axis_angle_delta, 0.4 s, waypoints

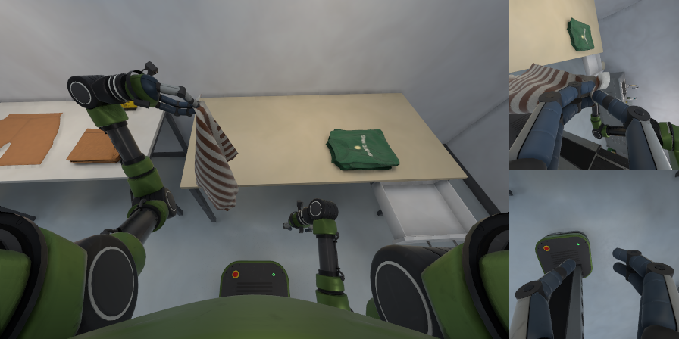R 312 -196 894, 0 -15 -99, 1 -99 15, 54, tips 0 -36 145, 12 35 147, -12 35 146. L 510 166 1399, 13 -87 -47, -29 -49 82, 0, tips 0 5 142, 12 -7 145, -12 -5 143. Base. Head 0 57. Camera 103 1 1714, 54 0 -84, 0 -100 0

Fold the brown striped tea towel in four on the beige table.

right position: 4.5 -0.8 2.5; rotation: 0.36 0.57 -0.74 20.0; gripper: 5.6; thumb: 0.0 0.0 0.0; index: 0.0 0.0 0.0; middle: 0.0 0.0 0.0
left position: -1.5 -3.9 -2.5; rotation: -0.01 0.01 -1.00 3.7; thumb: 0.0 -2.1 -1.3; index: 0.0 1.7 -0.9; middle: 0.0 1.6 -0.8
head: -0.1 0.1
